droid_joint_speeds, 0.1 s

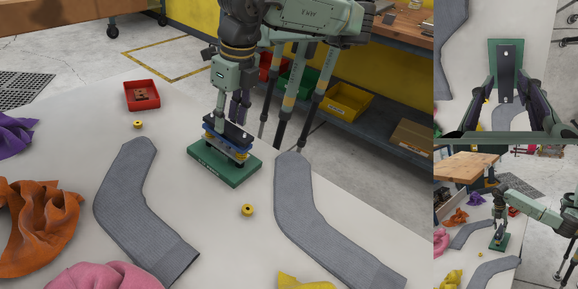R joints -91 109 75 96 69 102 74, 606 309 125, 0 0 -100, -99 -11 0, 46. Torso joints 539. Base. Camera 959 652 480, -52 -55 -66, -77 64 7

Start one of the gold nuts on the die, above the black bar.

[0.08, 0.22, 0.09, -0.40, -0.12, 0.03, -0.92, 0.62, 0.000, 0.000, 0.000, 0.00]
